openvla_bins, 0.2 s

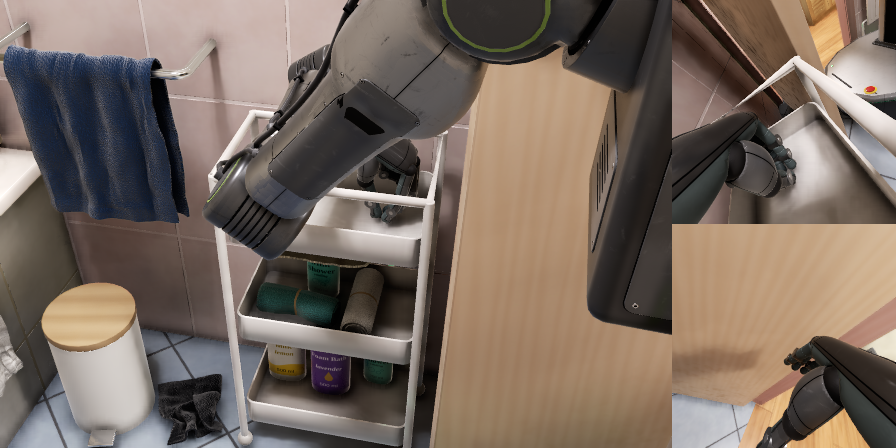R 868 55 877, 0 80 60, 28 -58 77, 114, tips 18 -13 147, 25 124 148, 5 125 149, -15 125 145, -33 123 122. L 78 -24 1201, -4 79 61, -99 -13 10, 0, tips 18 -44 149, 28 -62 149, 8 -62 150, -12 -50 68, -25 -48 62. Camera 1254, 0 -80 -61

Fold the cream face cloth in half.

128 128 128 128 128 128 255 128 128 128 128 128 128 128 128 128 128 128 128 128 128 128 114 110 117 132 125 132 0 128 128 128 128 128 128 128 128 128 128 128 128 128 127 127
